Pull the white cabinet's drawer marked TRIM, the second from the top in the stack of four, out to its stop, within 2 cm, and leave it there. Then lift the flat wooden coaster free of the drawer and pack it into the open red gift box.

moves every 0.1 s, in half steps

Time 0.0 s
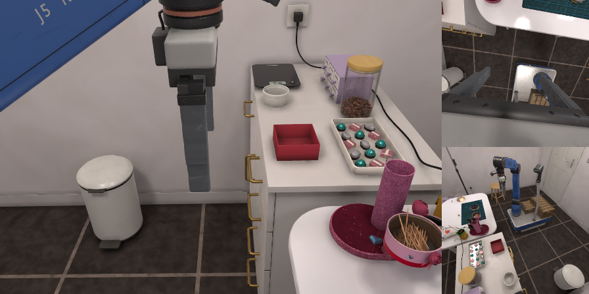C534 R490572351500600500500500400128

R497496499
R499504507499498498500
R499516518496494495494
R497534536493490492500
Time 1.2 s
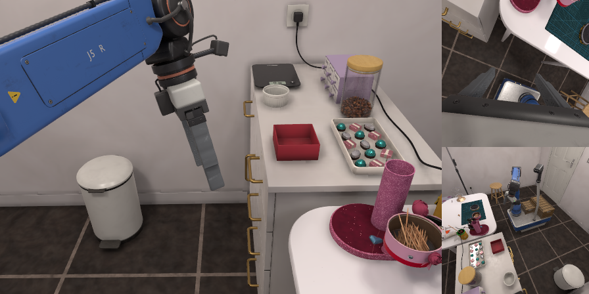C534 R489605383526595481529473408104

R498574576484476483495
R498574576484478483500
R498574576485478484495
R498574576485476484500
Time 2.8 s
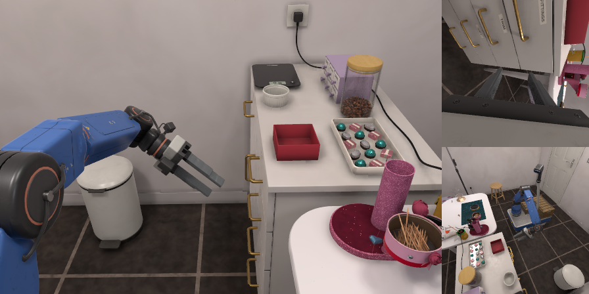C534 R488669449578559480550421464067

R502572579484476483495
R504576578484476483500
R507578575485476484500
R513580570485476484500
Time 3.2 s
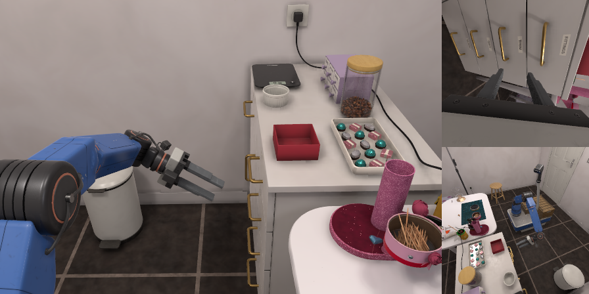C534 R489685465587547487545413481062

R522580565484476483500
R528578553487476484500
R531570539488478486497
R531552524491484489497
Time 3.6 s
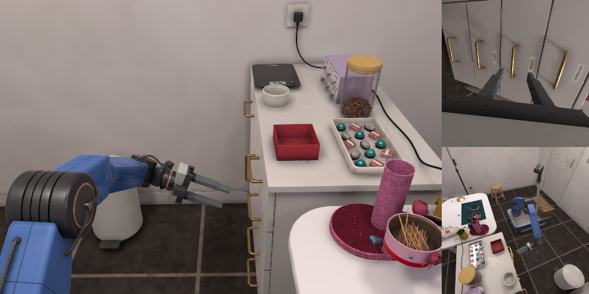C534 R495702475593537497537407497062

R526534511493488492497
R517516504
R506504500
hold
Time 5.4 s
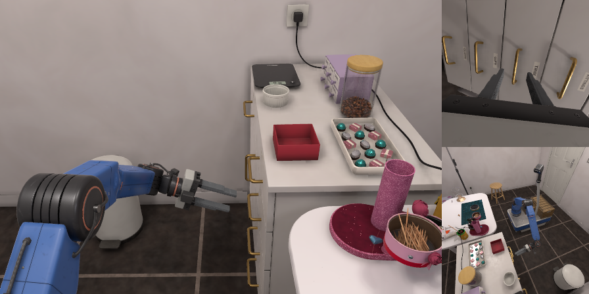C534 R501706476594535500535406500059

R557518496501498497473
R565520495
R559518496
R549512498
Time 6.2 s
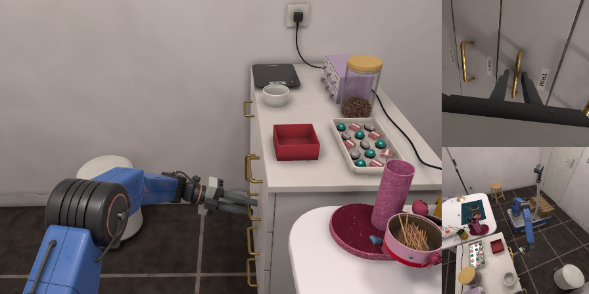C534 R518713476594534501534406500032

hold
hold
R498494501500500500468
hold
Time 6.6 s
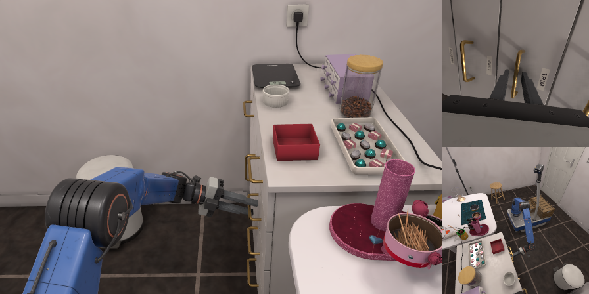C534 R518713476594534501534406500032

hold
R499496498
hold
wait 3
R493496499
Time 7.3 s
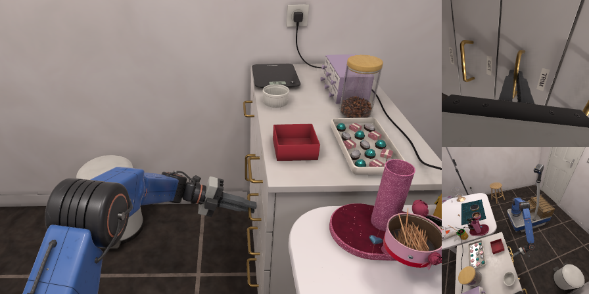C534 R518712476594534501534406501010

R478496498
R459496499
R437496499
R416496500
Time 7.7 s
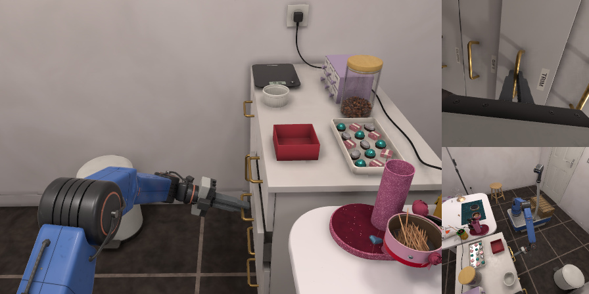C534 R510712476594534501534406501010

R405496500
R403496500
R400496499
R400496499
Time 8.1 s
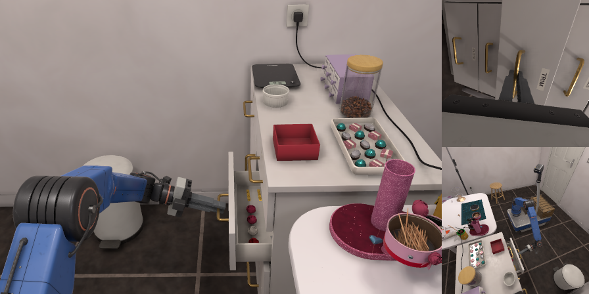C534 R490712476594534500534406501010

R400496499
R400496497
R400496497
R400496497
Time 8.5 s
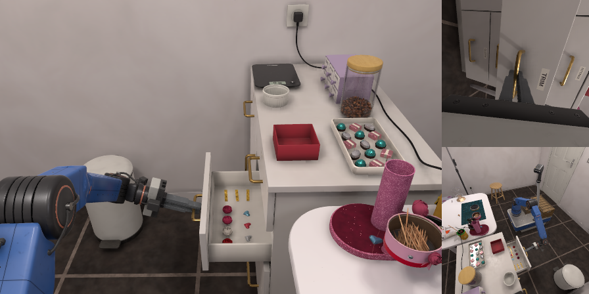C534 R470712476594534500534406501010

R400496497
R402496498
R409496498501502502500
R421496497
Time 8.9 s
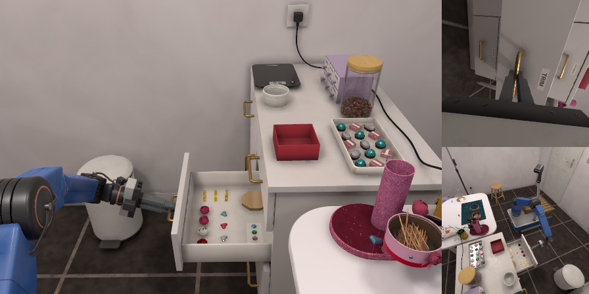C534 R451712476594534500534406501010

R435496498
R452496498
R466496496
R478496498502504499500
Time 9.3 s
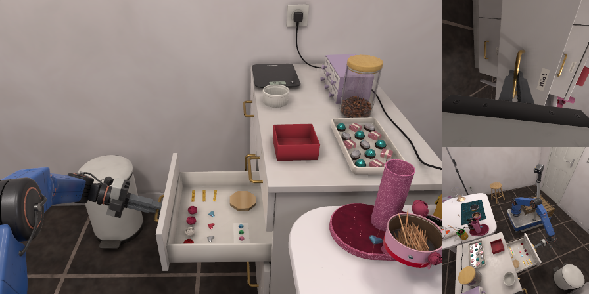C534 R442712476594534500534406501010

R484496498
R488496498
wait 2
R499496498500500500500
hold
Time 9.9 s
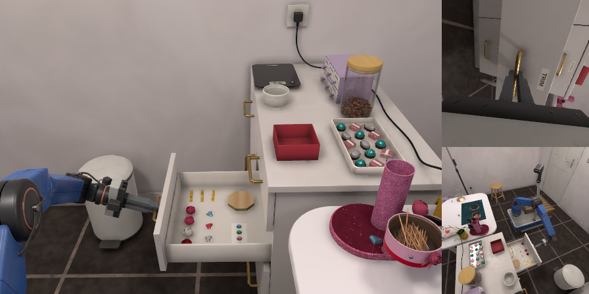C534 R441712476594534499534406501010

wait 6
R499496498500500500530
hold
hold
hold
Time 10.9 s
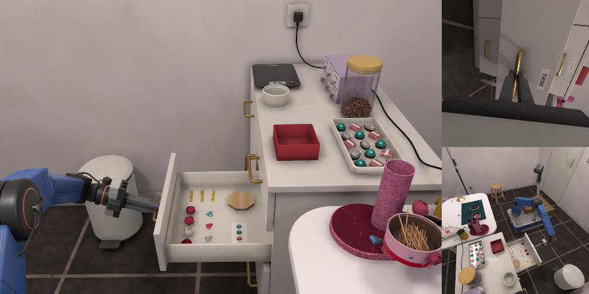C534 R440712476594534499534406501024

hold
hold
R496494500
R478488500503502501500
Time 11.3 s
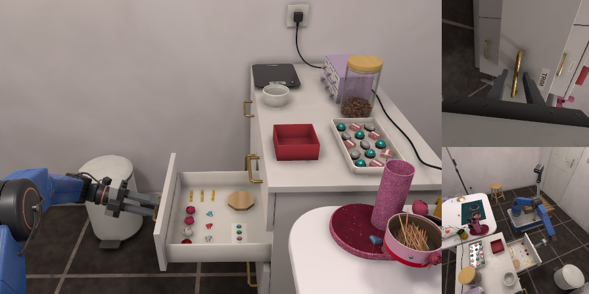C534 R440712476594534499534406501040

R461478501503504501503
R454458499505506502500
R459440499510510504508
R476426499517518510500
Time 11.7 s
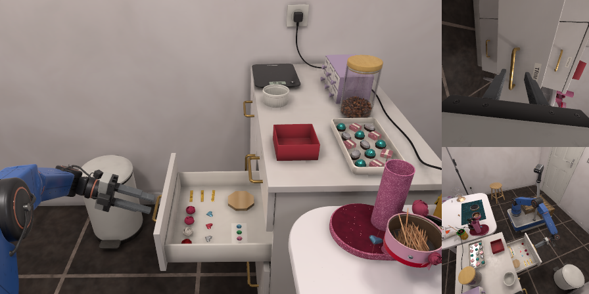C534 R432705476593536497536407495048

R496422500523524514506
R511418500526526516500
R514418503524526516506
R522422506523526514500
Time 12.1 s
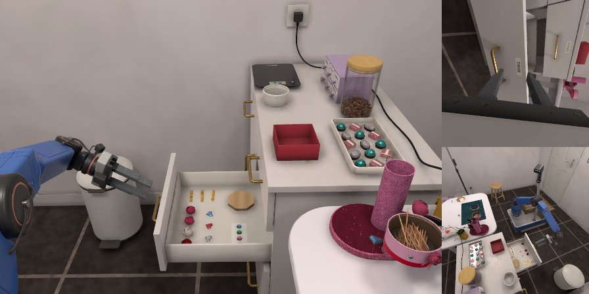C534 R433690476587548488543414474060

R532428509525526514505
R543438511525526514500
R554446515526526516506
R561460518526524516500
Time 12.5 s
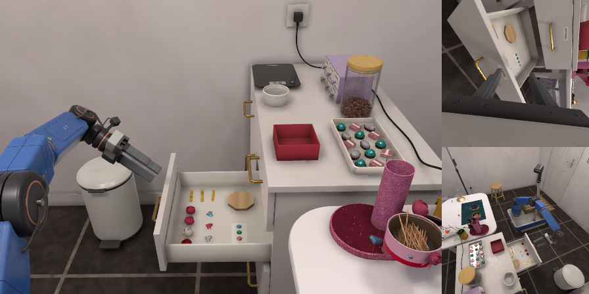C534 R441677479578560481545426451071

R568470520525524514506
R572482523523526514500
R574492524523526514505
R574502524525524514500
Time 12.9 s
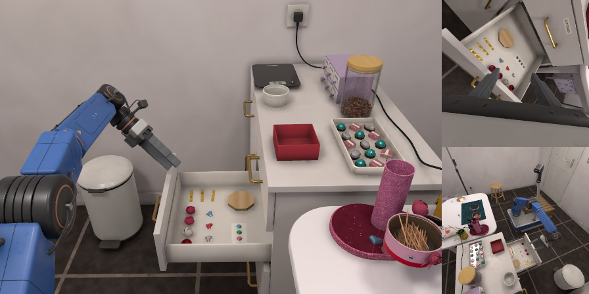C534 R456674484567571479542441431082

R574504522525524514506
R574510522525526514500
R574516522525526514505
R571522521525524514500
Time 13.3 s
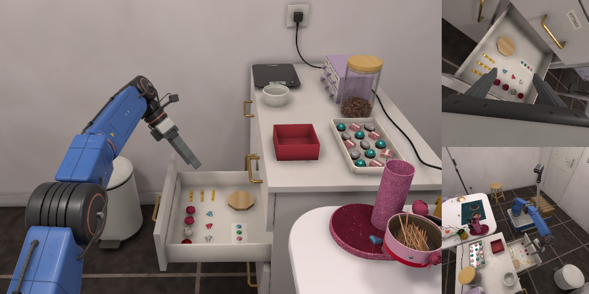C534 R471677489555581481533458415093

R570526519526524516506
R568534518526524516500
R564540515525526514506
R559546513525526514500
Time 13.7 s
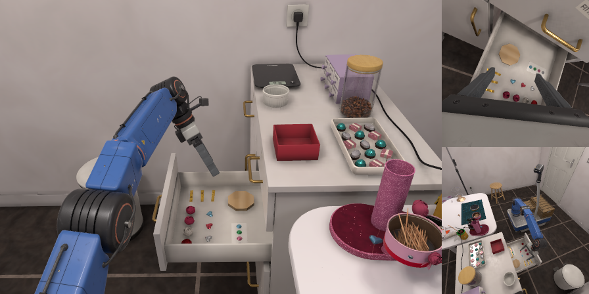C534 R486684493543590487520477405105

R558550511526524516505
R553550509526524516500
R543552506522522513500
R530542505517518510500
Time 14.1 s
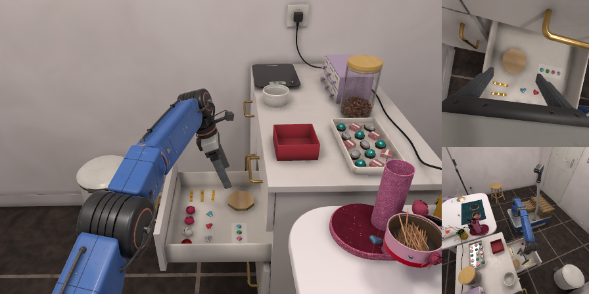C534 R497696496531595496504495400110

R520526501512512508500
R511510500
R502500499503500501503
hold
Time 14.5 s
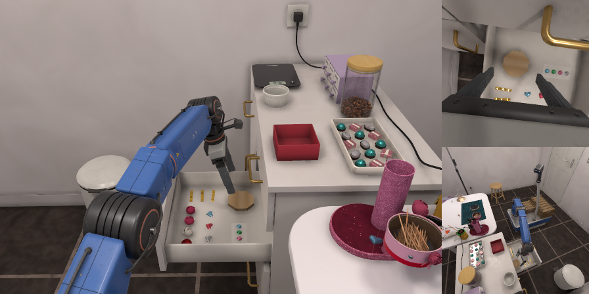C534 R500700496528596500499500400110

R499494498502500499500
hold
hold
hold
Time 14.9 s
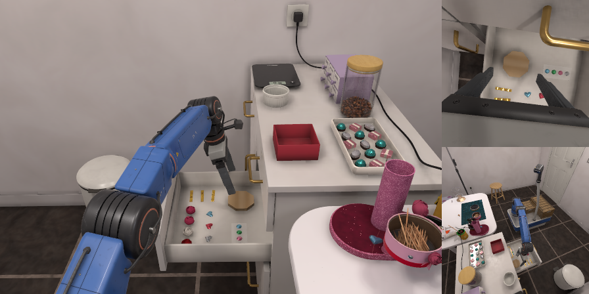C534 R500700496528596500499501400113

hold
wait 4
R502510499
R510526498499498498500
R518546497
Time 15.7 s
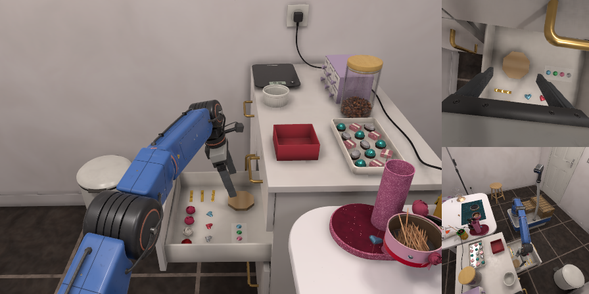C534 R501704496528596500500500400113

R523554497499498498500
R523560499
R521558498
R516548498
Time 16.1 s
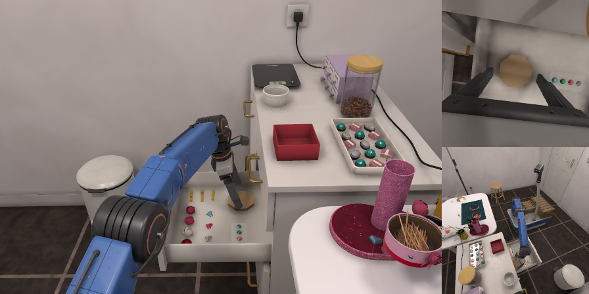C534 R506718496529596500500500400113

R513534499
R506516500
R502504499
R499496498
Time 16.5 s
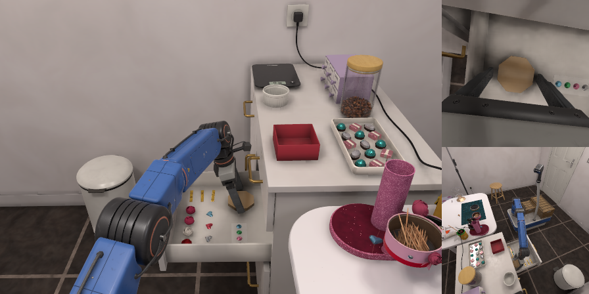C534 R507722496529596500500500400113

hold
R499494498499500498460
R499494498499500498460
R498496501500500500460
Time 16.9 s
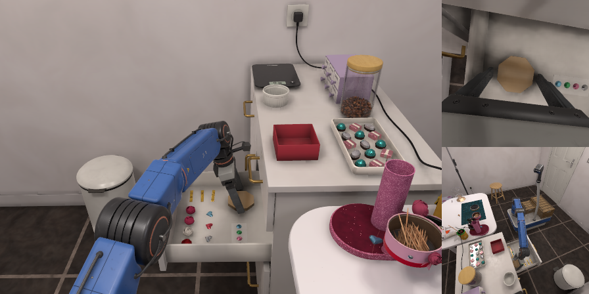C534 R507722496530596500500500400112

hold
R499496498500500500460
R499496498500500500490
R499496498502500499490
R499496498502500499490
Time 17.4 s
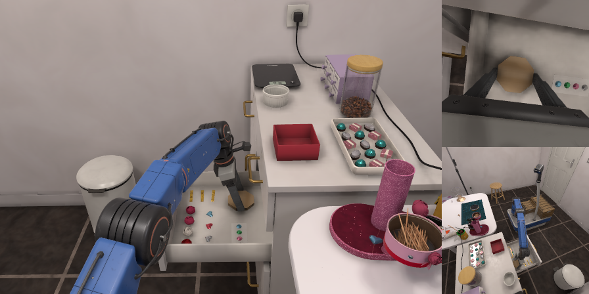C534 R507722496529596500500500400091

hold
hold
R500496500
hold
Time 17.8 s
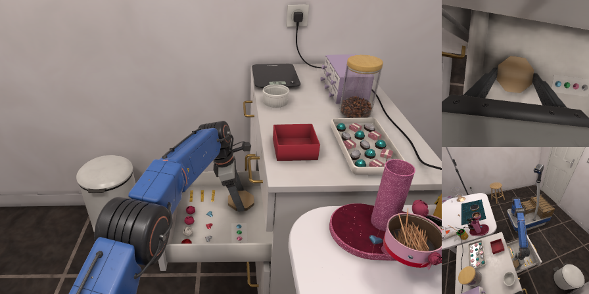C534 R507722496529596500500500400091

hold
hold
R496482500
R491466499
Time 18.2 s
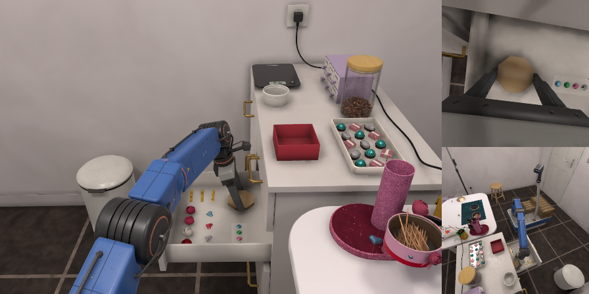C534 R507720496529596500500500400091

R482442499
R478426498
R472408500499494498500
R470394501500490496500
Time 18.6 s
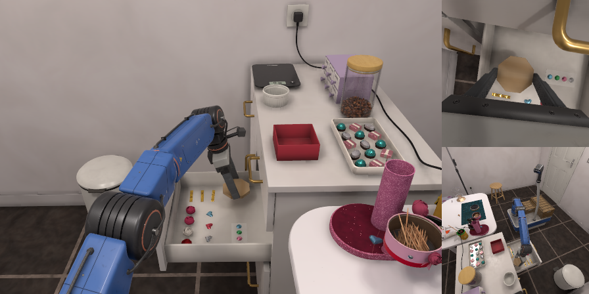C534 R502705496530595501503500400091

R469386498503482492500
R471386492503478490500
R473384487504474490500
R475388482504474490500
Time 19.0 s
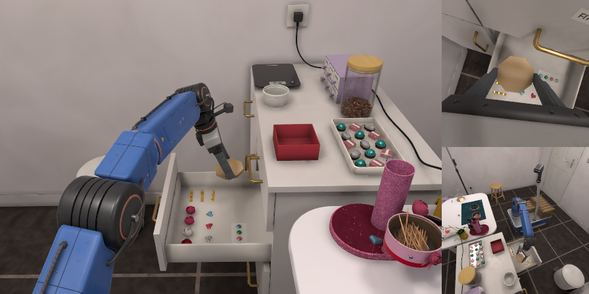C534 R497682494536593509519502402091

R477386475504474490500
R479388470504476490500
R483388464504476490500
R486390460504474490500
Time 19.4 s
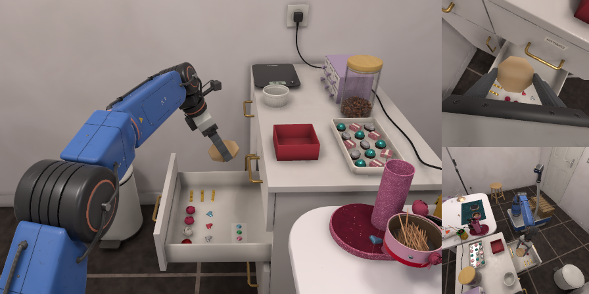C534 R493660488540590519536503407091

R487392458503474490500
R490392454503476490500
R498392453504476490500
R511394452504474488500
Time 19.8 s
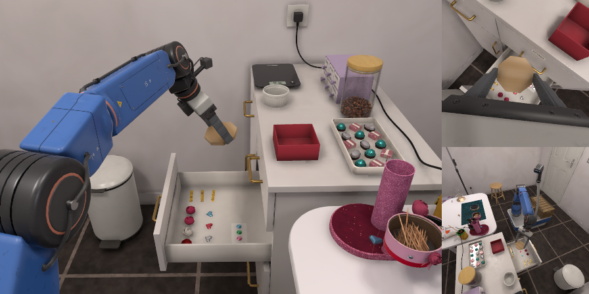C534 R492639479542586529553502415091

R528400452504474488500
R546410453503476490500
R570428454502484495500
R588448460501490497500
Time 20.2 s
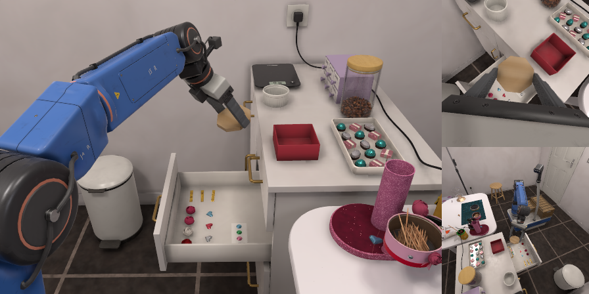C534 R504623470542583536565500424091

R599470468502494499500
R604484475502494499500
R609500482499494498500
R608506484499494498500
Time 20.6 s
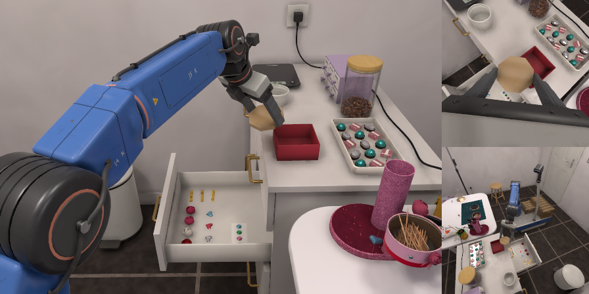C534 R526621466540583538569500427091

R597510489
R582506489502496499500
R558506494
R538502493502498499500
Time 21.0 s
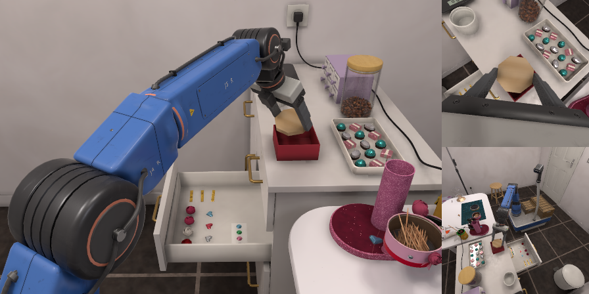C534 R542624465539583539570501429091

R518498497
hold
hold
hold
R496512495492498507505
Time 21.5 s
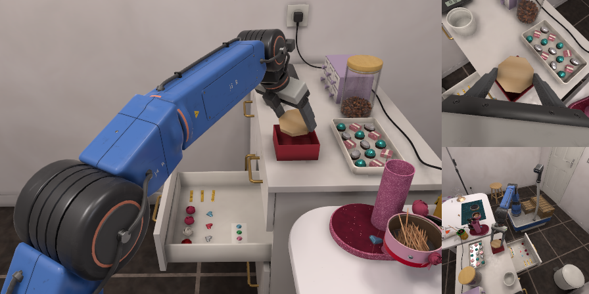C534 R543624464539583539571500429091

R495528493483498516500
R499544496477498522500
R499546498475500523500
R500548500477500522500
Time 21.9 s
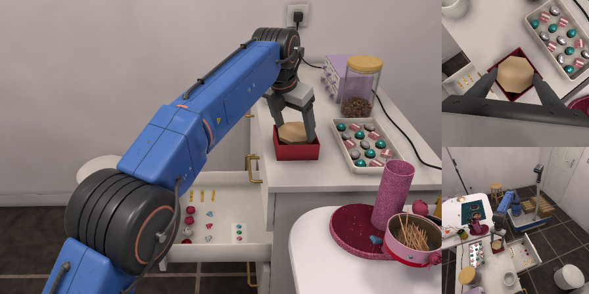C534 R543634464526593525571499430092

R498544501479500522500
R500534500483500518500
R500526500487500512500
R499512498494500507500
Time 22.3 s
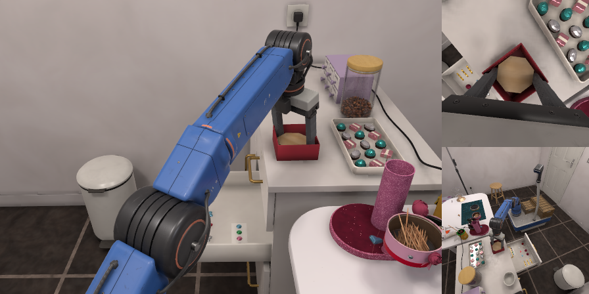C534 R544641464516597516571500430092

R499504498499500503510
R499498496500500500503
hold
hold
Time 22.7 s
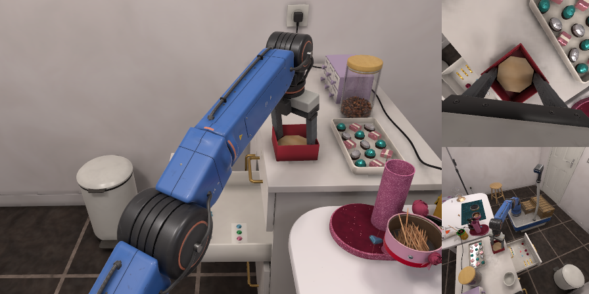C534 R544642464515598514571500430095

R499494498
hold
hold
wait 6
R499482496505500496500
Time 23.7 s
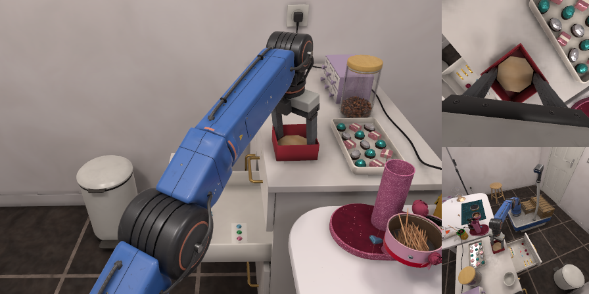C534 R544642464515598514571500430095

R498466494510500492500
R494442491514500486500
R493430492517500482500
R488418487516500485500
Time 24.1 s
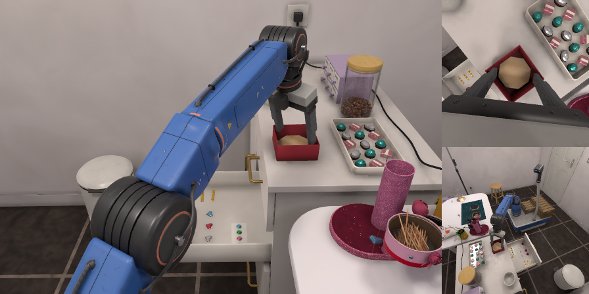C534 R543633463523595523571500430095

R483416479513500490500
R479428470512500493500
R474436463510500494500
R478454466507500495500
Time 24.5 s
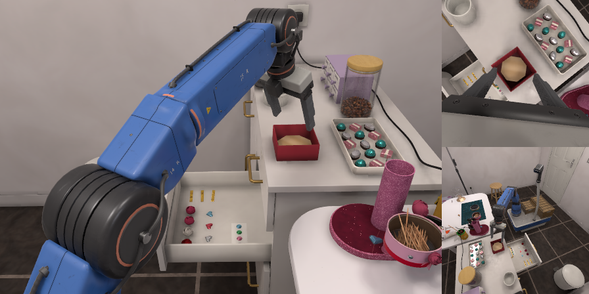C534 R540619457528591531571502430095

R482472477505500496500
R490486487
hold
hold
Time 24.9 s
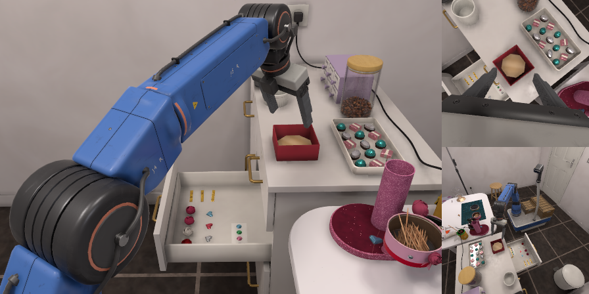C534 R538615454530590533571502430095

hold
hold
hold
hold
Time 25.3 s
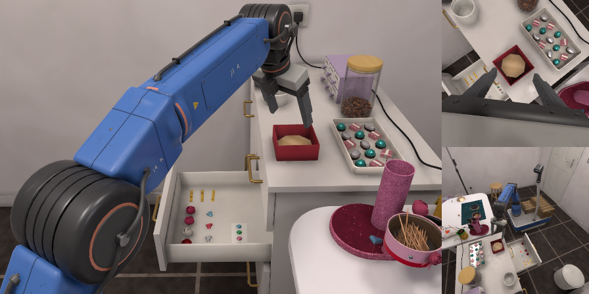C534 R538615454530590533571502430095

hold
hold
hold
hold
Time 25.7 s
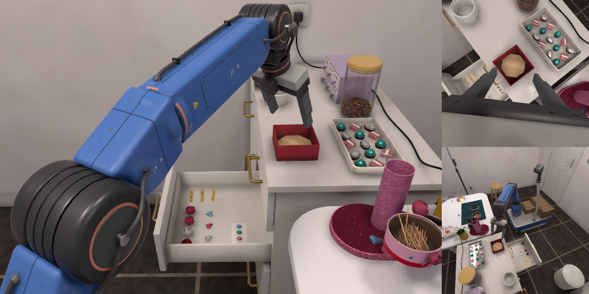C534 R538615454530590533571502430095

done
